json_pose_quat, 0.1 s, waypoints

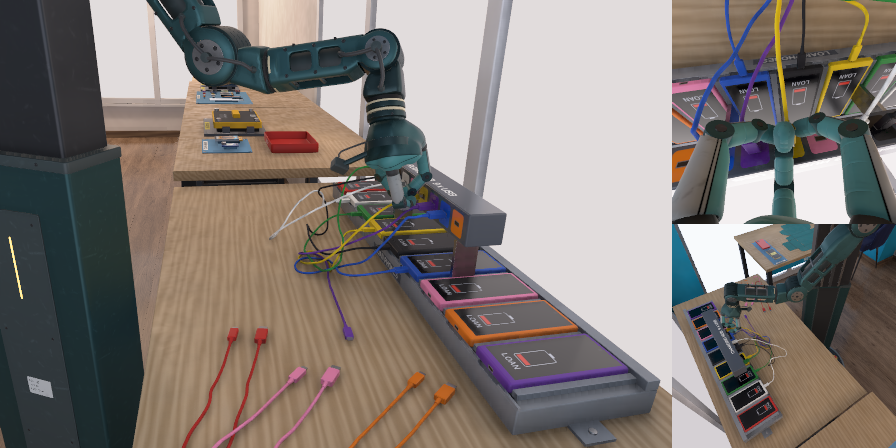R 127 -531 143, 35 -31 -89, 93 -1 37, 16, tips 0 -9 135, 17 10 140, 18 -10 119. Base. Camera -693 -624 412, 90 25 -36, 28 -96 4
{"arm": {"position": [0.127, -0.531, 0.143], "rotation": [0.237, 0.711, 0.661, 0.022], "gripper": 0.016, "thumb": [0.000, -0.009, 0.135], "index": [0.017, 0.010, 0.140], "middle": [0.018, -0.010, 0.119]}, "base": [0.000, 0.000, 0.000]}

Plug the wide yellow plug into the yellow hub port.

{"arm": {"position": [0.128, -0.533, 0.144], "rotation": [0.239, 0.711, 0.661, 0.027], "gripper": 0.012, "thumb": [0.000, 0.007, 0.122], "index": [-0.014, -0.008, 0.110], "middle": [0.017, -0.010, 0.122]}}
